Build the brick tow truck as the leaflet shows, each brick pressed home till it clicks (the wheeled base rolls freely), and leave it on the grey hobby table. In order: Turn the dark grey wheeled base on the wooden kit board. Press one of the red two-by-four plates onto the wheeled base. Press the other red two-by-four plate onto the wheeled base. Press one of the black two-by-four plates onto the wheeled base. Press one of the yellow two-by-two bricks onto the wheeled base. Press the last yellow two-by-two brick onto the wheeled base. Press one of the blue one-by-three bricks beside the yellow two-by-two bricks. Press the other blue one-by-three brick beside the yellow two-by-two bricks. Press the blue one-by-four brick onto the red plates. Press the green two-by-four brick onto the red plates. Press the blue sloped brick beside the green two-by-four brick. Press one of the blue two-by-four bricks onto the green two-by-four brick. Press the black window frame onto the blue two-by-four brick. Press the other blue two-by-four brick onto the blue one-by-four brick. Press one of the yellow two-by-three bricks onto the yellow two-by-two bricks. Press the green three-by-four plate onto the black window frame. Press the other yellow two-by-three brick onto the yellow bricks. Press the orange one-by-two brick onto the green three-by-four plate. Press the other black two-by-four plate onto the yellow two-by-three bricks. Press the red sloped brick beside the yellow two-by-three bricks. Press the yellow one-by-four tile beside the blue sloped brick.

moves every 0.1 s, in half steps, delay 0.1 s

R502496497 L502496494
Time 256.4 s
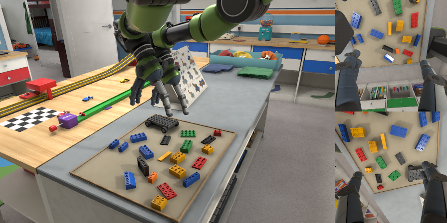C524 R499586455500600500425500566126t500425646i512574647m488574647e547500412 L485573424500600500575500433126t500575645i512426647m488426647e499488358

hold
hold
R501498496
L501498496
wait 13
Rt500501500i500499500m500499500 L500496493503500500500t500499500i500501500m500501500
Rt500509500i500491500m500491500 L496496495512502504500t500491500i500509500m500509500
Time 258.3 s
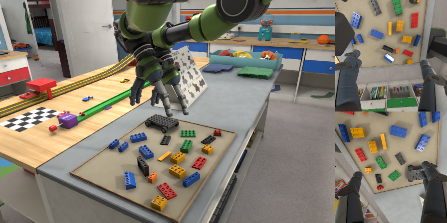C524 R499586455500600500425500566126t500425646i512574647m488574647e547500412 L485573424500600500575500433126t500575645i512426647m488426647e498487359

Rt500512500i500488500m500488500 L492496494522504507500t500488500i500512500m500512500
Rt500511499i500489499m500489499 L489494494530506510500t500489500i500511500m500511500
Rt500510499i500490499m500490499 L483492492536508512500t500489500i500511500m500511500
Rt500511500i500489500m500489500 L458484499541522519500t500489500i500511500m500511500
Rt500512500i500488500m500488500 L428474506542542527500t500489500i500511500m500511500
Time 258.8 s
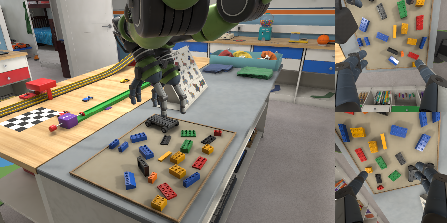C524 R499586455500600500425500566102t500439645i512559647m488559647e547500412 L484572424496599514572513432103t500561646i512441647m488441647e501501347

Rt500512500i500488499m500488499 L398464515525566534500t500489500i500511500m500511500
R498498499503500502500t500512495i500488494m500488494 L381458518499584534500t500493500i500505500m500505500
R493496502513496515500t500512490i500487489m500487489 L376454508475594529500t500499500
R488490503527492528500t500513485i500487486m500487486 L380454492460600523500t500494500i500505500m500505500
R467476507531476531500t500512489i500489490m500489490 L392450460460604520500t500499500i500501500m500501500
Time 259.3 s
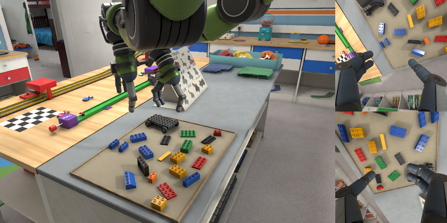C524 R499586455498600502425498566063t500459641i512539641m488539641e548501411 L464566427488594531533533411077t500548646i512453647m488453647e498501346

R438458516529458525500t500511494i500490495m500490495 L402448431466608522500t500491499i500507499m500507499
R409442527521436509500t500510497i500491498m500491498 L413448399471608515500t500501500i500500499m500500499
R391436530515418494500t500506499i500494499m500494499 L423452383468602509500t500502500i500499500m500499500
R398426518512404481500t500506500i500495500m500495500 L434458389467582497500
R418418498508396476500t500503500i500498500m500498500 L448468410467560490500
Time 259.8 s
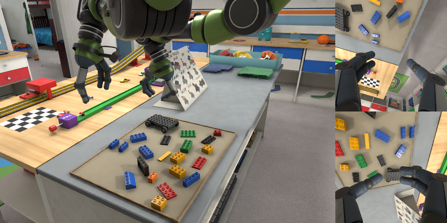C524 R486579460481597515410477538031t500475629i512523631m488523631e547504406 L444556415493599515460511409071t500544646i512457646m488457646e494500345

R468422466507390475500t500504498i500497499m500497499 L469478441476536492500
R518434441504390475500t500502500i500498500m500498500 L487488468486518495500
R563450420501388476500t500505498i500496499m500496499
R585460411498386476500t500500501i500499500m500499500
R594464406497384478500i500499500m500499500
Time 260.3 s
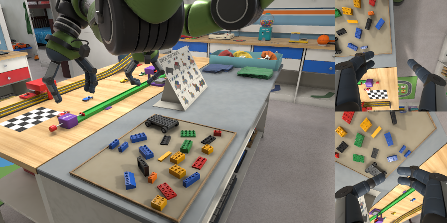C524 R479565454489599507407493464021t500481629i512519630m488519630e544504399 L437553403500600501436501423073t500546646i512455647m488455647e492503340

R595468404497384480500t500499501
R595468404498384486500
R597468403497388490500
R601466401499396494500
R601466401500406497500
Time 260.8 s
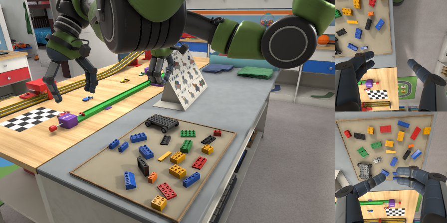C524 R497558435499600501461500408021t500481629i512518630m488518630e567521382 L437552402500600500436500423073t500546646i512455647m488455647e492503341

R591468411501424498500
R573474427498444499500
R548482451498466499500 L501498498
R525492474498482499500
hold
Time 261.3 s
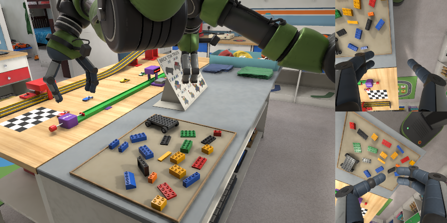C524 R514552419500600501511501401021t500481629i512518630m488518630e591527370 L438552402500600500436500423073t500546646i512455647m488455647e492502341

hold
hold
R502498497
hold
hold
